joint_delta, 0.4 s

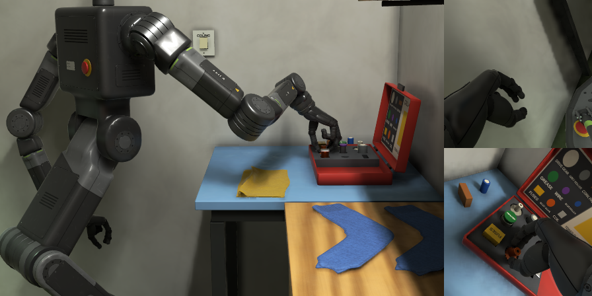R joints 35 38 -35 91 16 -80 61, 548 -333 845, 3 0 -100, 84 -55 3, 23, tips 15 28 124, 24 66 125, 7 65 125, -10 40 61, -22 39 58. L joints -31 20 -37 58 -112 -47 152, 71 254 488, 28 5 -96, -95 -16 -28, 16, tips 15 -31 124, 23 -62 125, 7 -63 125, -10 -40 66, -21 -39 59. Torso joints 327. Base. Camera -880 -1613 1274, 61 76 -22, 78 -63 -2

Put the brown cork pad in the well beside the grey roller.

R551462515488490450548503t500499500i500501500m499503500r500500503l500500501 L501500500499500501500501t500500501i500500499m500499500r500500500l500500500
